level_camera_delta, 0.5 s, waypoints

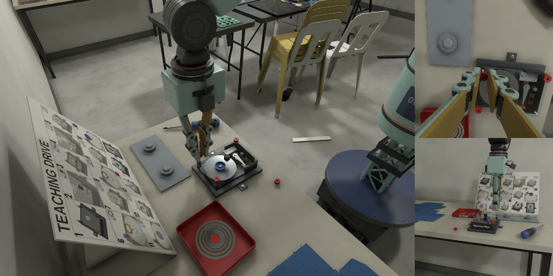R -34 488 478, 1 100 -1, 85 -1 52, 15. Base. Camera 1360, -2 68 73, 100 3 0

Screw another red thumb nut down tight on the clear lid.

R496506502501493501494 B500500500
